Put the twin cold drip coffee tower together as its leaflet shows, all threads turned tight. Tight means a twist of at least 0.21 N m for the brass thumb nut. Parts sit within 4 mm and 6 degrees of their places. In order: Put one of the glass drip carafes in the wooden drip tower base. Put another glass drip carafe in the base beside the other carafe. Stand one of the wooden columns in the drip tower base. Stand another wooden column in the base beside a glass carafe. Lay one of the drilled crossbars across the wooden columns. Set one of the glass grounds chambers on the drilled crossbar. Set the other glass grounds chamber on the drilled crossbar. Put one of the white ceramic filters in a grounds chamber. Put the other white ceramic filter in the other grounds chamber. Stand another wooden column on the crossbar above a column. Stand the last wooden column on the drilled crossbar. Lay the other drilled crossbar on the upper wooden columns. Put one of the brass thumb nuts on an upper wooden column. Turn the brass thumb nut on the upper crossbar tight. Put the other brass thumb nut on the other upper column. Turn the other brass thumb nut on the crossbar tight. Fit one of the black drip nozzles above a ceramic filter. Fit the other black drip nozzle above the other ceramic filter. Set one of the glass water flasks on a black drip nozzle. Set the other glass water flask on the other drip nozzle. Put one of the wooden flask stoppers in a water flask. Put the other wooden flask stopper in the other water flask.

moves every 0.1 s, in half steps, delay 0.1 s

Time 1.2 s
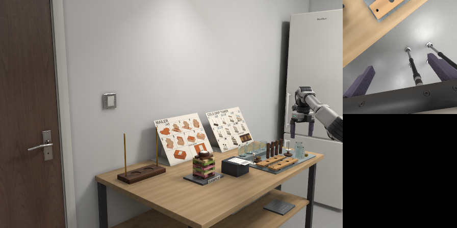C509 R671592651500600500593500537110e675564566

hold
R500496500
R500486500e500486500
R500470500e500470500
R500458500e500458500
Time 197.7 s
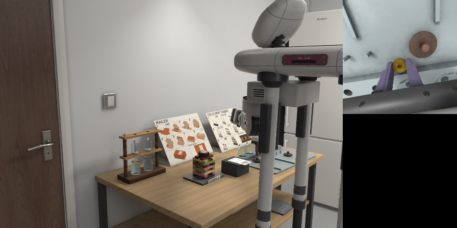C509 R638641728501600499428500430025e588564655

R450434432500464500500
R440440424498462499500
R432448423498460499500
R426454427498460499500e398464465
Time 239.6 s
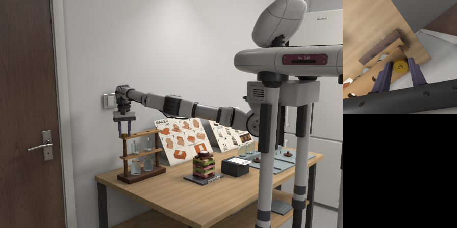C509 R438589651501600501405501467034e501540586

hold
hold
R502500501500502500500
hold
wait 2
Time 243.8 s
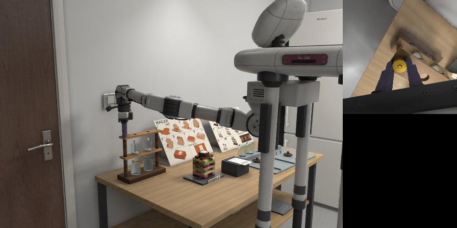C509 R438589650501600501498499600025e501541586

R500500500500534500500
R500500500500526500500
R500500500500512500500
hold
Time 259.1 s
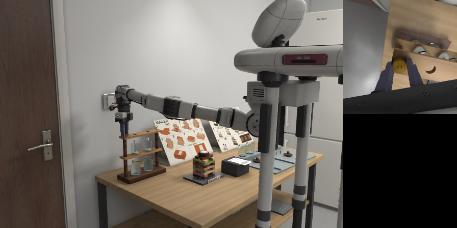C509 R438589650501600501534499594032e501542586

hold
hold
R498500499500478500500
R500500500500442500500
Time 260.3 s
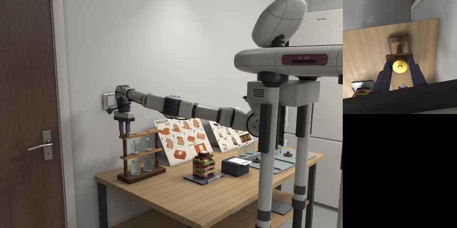C509 R438589651501600501417500556034e501541586

R500498500500404500500
R500500500501404498500
R500500500501426498500
R500500500500464500500
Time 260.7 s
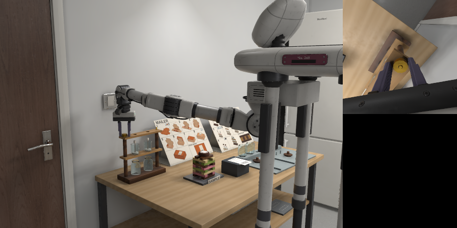C509 R438589651501600501400501491034e501540586

hold
hold
R500500500500500500466
hold
hold
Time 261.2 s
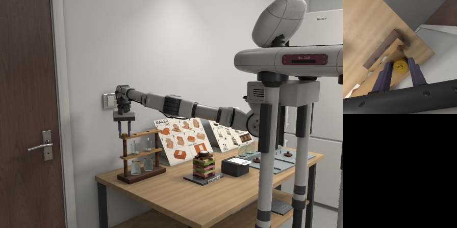C509 R438589651501600501402501482034e501540586

hold
hold
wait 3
R502500501500526500500
R502500501500552500500
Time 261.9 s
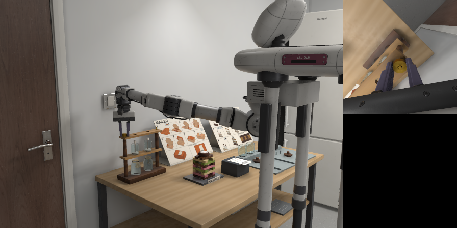C509 R438589651500600501401501484026e501540586

R502500501500562500500
R502500501500562500500
R502500501500542500500
hold
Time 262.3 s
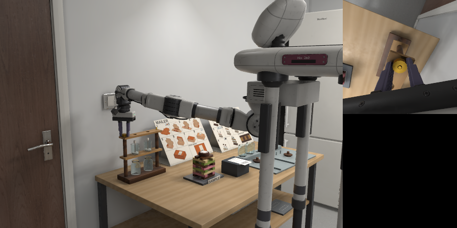C509 R438589651500600501403500525027e501540586

hold
hold
R503500499500534500500
R503500499500562500500
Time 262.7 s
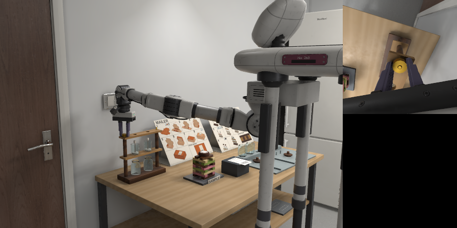C509 R438589651500600501405500530027e501541586

R502500501500548500500
hold
R502500501500504500500
hold
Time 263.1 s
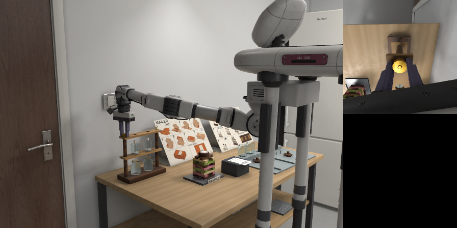C509 R438589651500600501416500555026e501541586

hold
R502500501500526500500
R502500501500554500500
R501500498500566500500
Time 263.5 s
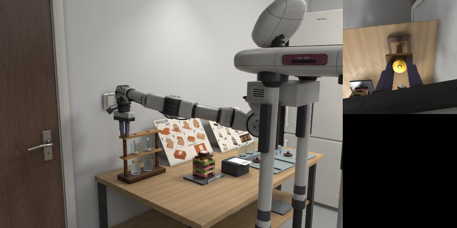C509 R438589651501600501424499566026e501541586

R501500498500564500500
R500500500500542500500
hold
hold
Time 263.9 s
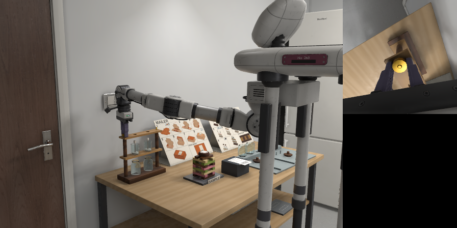C509 R438589651501600501452499588027e501541586

hold
R500500500499534502500
R500500500499562502500
R500500500500548500500
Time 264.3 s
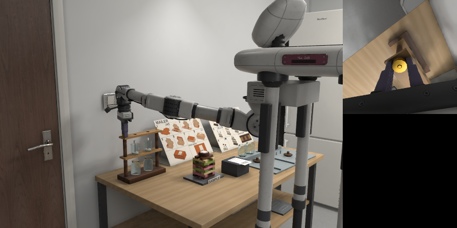C509 R438589651501600501466499594027e501541586

R500500500500518500500
hold
hold
R500500500500526500500
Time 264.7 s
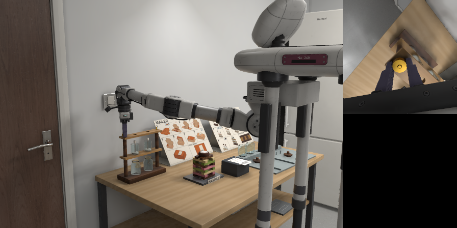C509 R438589651501600501480499598026e501541586

R500502500500554500500
R499502502500566500500
R499500502500564500500
R499500502500542500500
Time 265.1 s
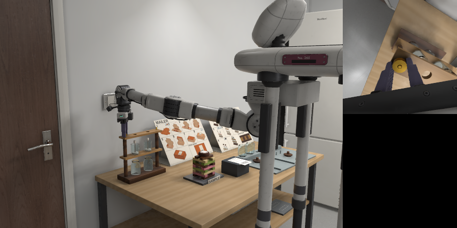C509 R438589650501600501516499599027e501541586

hold
R502500501502504501500
hold
hold
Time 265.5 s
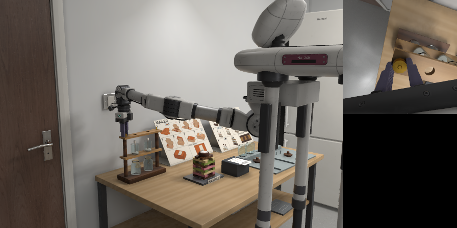C509 R438589650501600501528499596027e501542586

R502500501500500500510
R502500501500500500507
hold
hold
R500500500500494500500
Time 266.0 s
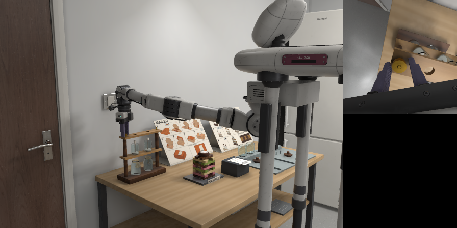C509 R438589651500600501529499596034e501541586

R498502499500462500500
R498500499501426498500
R500500500501408498500
R500500500500404500500
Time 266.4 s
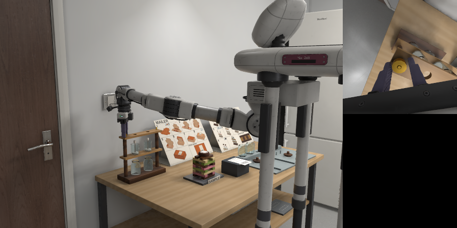C509 R438589651501600501502499600034e501541586

R500500500500404500500
R500500500501404498500
R500500500501404498500
R500500500500404500500
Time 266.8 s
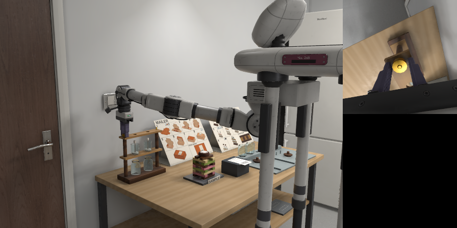C509 R438589651501600501437500578034e501541586

R500498500500404500500
R500498500501404498500
R500500500501406498500
R500502500500412500500
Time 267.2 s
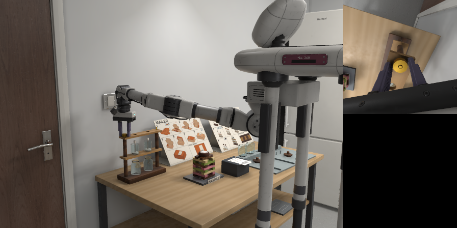C509 R438589651501600501402501519034e501541586

R500500500500444500500
R500498500500478500500
R500500500
R500500500500500500466
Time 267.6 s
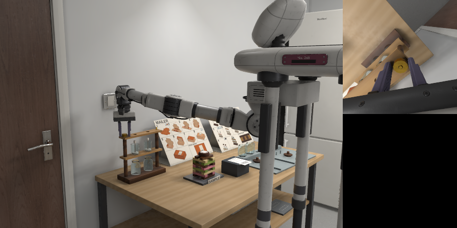C509 R438589651501600501403501477034e501540586

hold
hold
hold
hold
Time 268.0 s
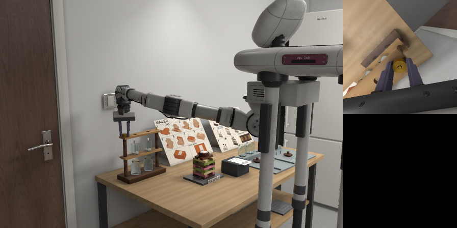C509 R438589651501600501403501477026e501540586

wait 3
R503500499500528500500
R502500501500554500500
R502500501500566500500
R503500503500564500500
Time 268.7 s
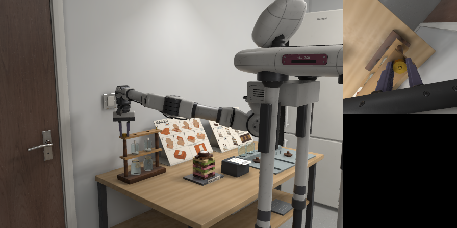C509 R438589650501600501400501495026e501540586

R504500501500544500500
R504500501500520500500
hold
hold
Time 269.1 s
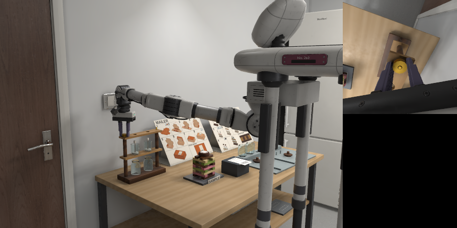C509 R438589650500600501403500524027e501541586

R504500501500528500500
R504500501500550500500
R502500501500540500500
hold
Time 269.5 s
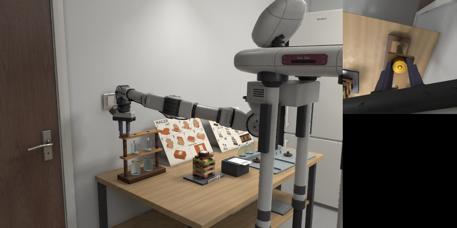C509 R438589651500600501409500540027e501541585

hold
hold
R502500501498528499500
R502500501498556499500
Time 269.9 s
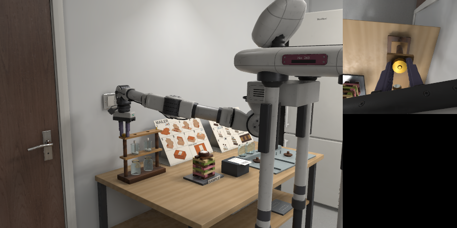C509 R438589651500600501412500547026e501541586

R502500501500566500500
R501500498500562500500
R501500498500542500500
hold
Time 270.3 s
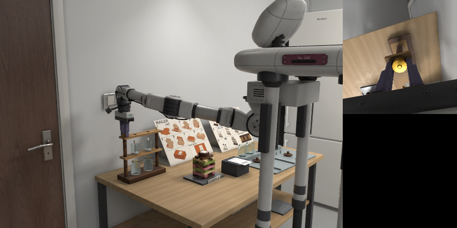C509 R438589651501600501438500578027e501541586

hold
R500500500
hold
hold
R500500500500532500500
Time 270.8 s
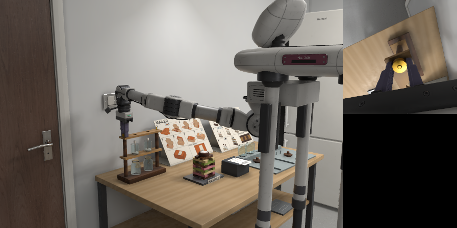C509 R438589651501600501444500583027e501541586

R500500500500558500500
R500500500500546500500
hold
hold
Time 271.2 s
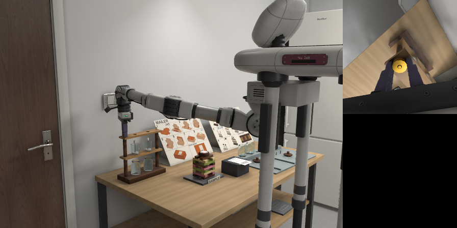C509 R438589651501600501469500595027e501541586

hold
R500500500499528502500
R500500500501556503500
R500500500502566501500
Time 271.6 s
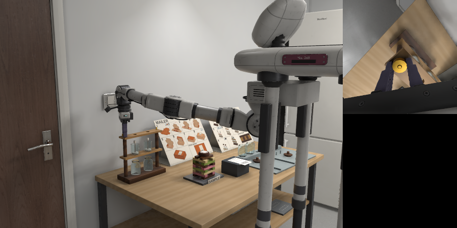C509 R438589651500600501482500598026e501541586

R499500502500562500500
R501502503500542500500
hold
hold
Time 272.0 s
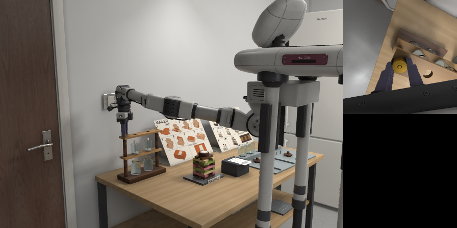C509 R438589650501600501517499599027e501541586

hold
R499502502500526500500
R499502502500548500500
R501502503500538500500
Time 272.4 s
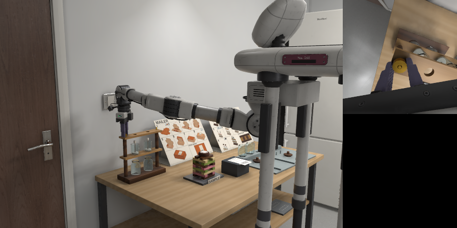C509 R438589650501600501528499596027e501542586

hold
hold
R501500503500500500510
R501500503500500500507
hold
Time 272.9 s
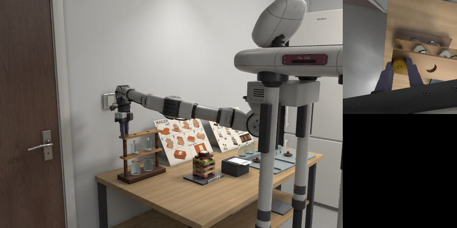C509 R438589650501600501539499592027e501542586

hold
hold
hold
R499500497500494500500
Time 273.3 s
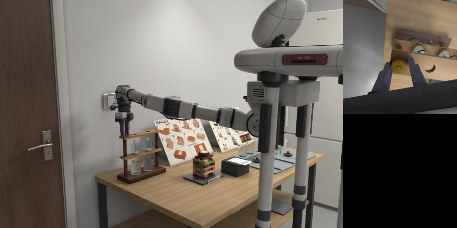C509 R438589651501600501539499592034e501542586

R500500500500462500500
R500500500501426498500
R500500500501408498500
R500502500500404500500
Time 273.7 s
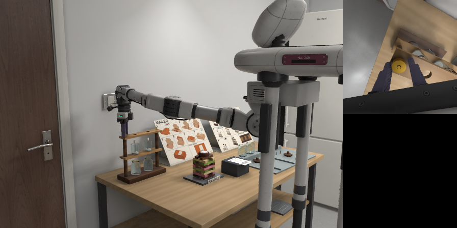C509 R438589651501600501505499600034e501541586

R500500500500404500500
R500500500500404500500
R500500500500404500500
R500500500501404498500
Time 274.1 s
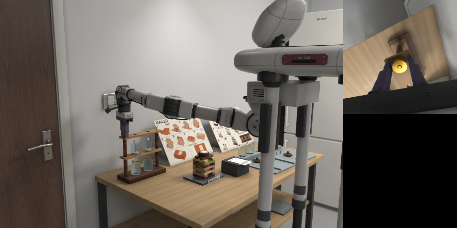C509 R438590651501600501439500579034e501541586

R500500500501404498500
R500500500500404500500
R500500500500406500500
R501498498500412500500
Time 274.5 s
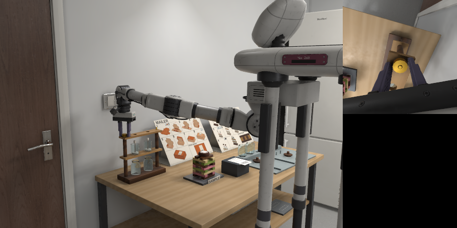C509 R438590651501600501402500522034e501541586

R500500500500442500500
R500500500
hold
R500500500500500500466
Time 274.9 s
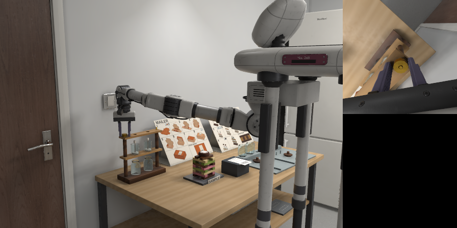C509 R438590651501600501401501488034e501540586

hold
hold
hold
hold
hold
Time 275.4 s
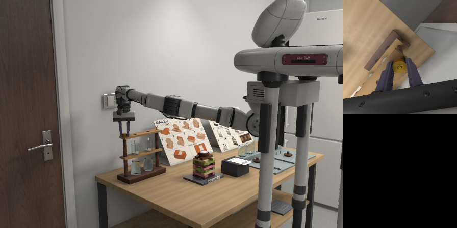C509 R438590651500600501401500488025e501540586

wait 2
R503500499500528500500
R503500499500554500500
R502500501500568500500
R503500503500566500500
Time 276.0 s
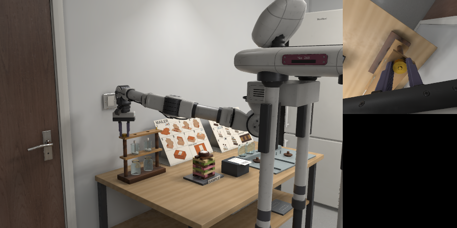C509 R438590650500600501400500505026e501541586

R504500501500544500500
hold
hold
hold
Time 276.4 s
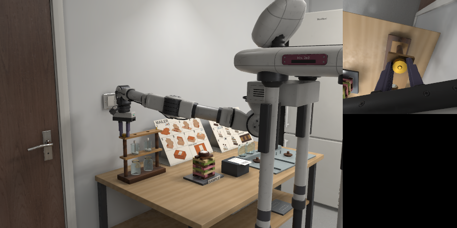C509 R438590651500600501407500535027e501541585

R502500501500534500500
R502500501500560500500
R502500501500548500500
hold
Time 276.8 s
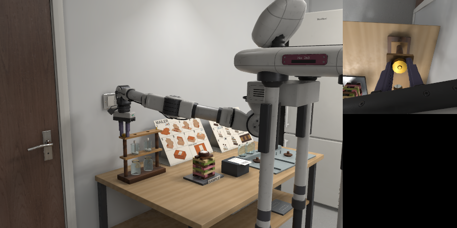C509 R438590651500600501416499555027e501541586

hold
hold
R501500498500526500500
R501500498500554500500
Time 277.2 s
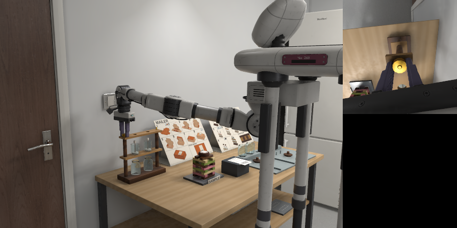C509 R438590651500600501421499561025e501541586

R502500501500568500500
R502500501499564502500
R502500501499542502500
hold
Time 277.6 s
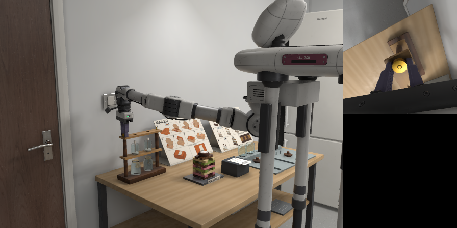C509 R438590651501600501452499588027e501541586

hold
hold
R498500499500528500500
R498500499500554500500
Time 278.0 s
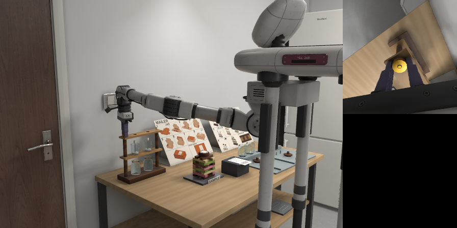C509 R438590651500600501459499591027e501541585

R500500500500566500500
R500500500500562500500
R499500502500540500500
R499500502
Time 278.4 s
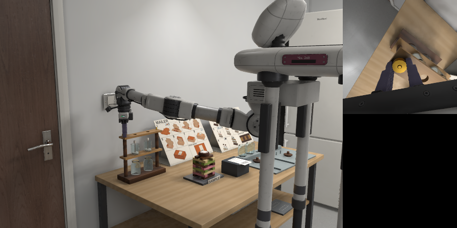C509 R438590650501600501499499600026e501542586

hold
hold
R501500503499522502500
R501500503499540502500
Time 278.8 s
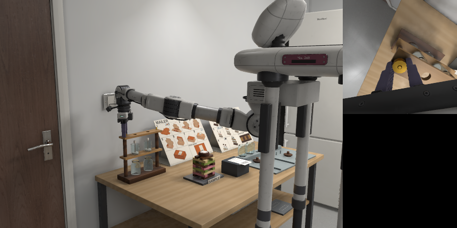C509 R438590650501600501505499600026e501542586

R499500502500532500500
hold
R501500503502504501500
hold
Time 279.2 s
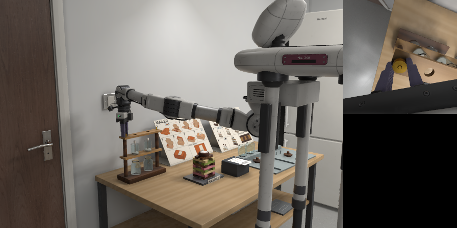C509 R438590650501600500524499597027e501542586

hold
R501500503500534500500
R501500503500562500500
R501500503500550500500
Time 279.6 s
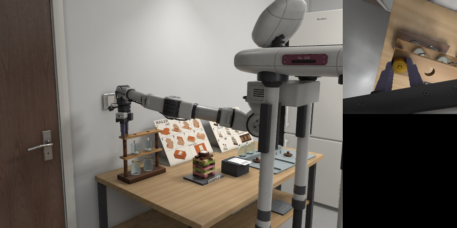C509 R438590650500600501532499595027e501542586

hold
hold
hold
R501500503501500498510
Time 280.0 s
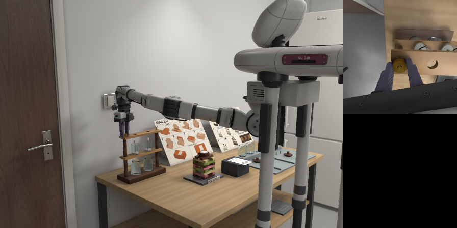C509 R438590650500600501552499585026e501542586

R501500503501500498508
hold
hold
hold
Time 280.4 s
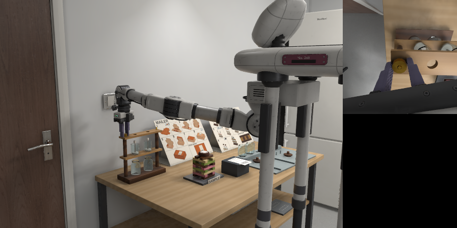C509 R438589651501600501552499585036e501542586

hold
R501500498500480500500
R500500500500442500500
R500500500500414500500
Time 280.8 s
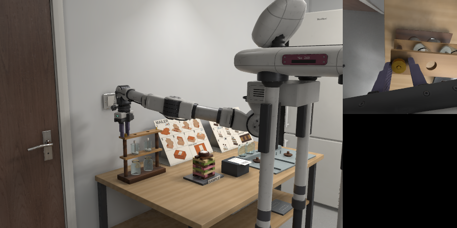C509 R438590651501600501543499590034e501542586

R500500500500406500500
R498500499500404500500
R500500500501404498500
R500500500501404498500
